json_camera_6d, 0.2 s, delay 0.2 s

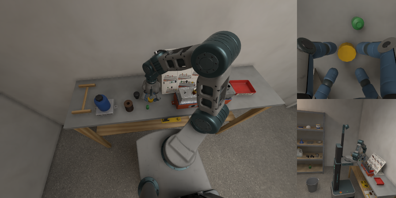R 16 -20 771, 0 52 85, -69 -62 37, 56, tips 0 -37 158, 38 0 157, 0 38 158, -37 0 157. Base. Head -10 58. Camera 697, 0 -53 -85
{"arm": {"position": [0.016, -0.020, 0.771], "rotation": [-0.723, 0.588, -0.363, -0.691, -0.618, 0.374], "gripper": 0.056, "thumb": [0.000, -0.037, 0.158], "index": [0.038, 0.000, 0.157], "middle": [0.000, 0.038, 0.158], "ring": [-0.037, 0.000, 0.157]}, "base": [0.000, 0.000, 0.000], "head": [-0.173, 1.014]}

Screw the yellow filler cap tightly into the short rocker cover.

{"arm": {"position": [0.015, -0.003, 0.800], "rotation": [-0.723, 0.586, -0.367, -0.691, -0.617, 0.376], "gripper": 0.056, "thumb": [0.000, -0.038, 0.157], "index": [0.038, 0.000, 0.157], "middle": [0.000, 0.038, 0.158], "ring": [-0.037, 0.000, 0.157]}, "base": [0.000, 0.000, 0.000], "head": [-0.173, 1.014]}
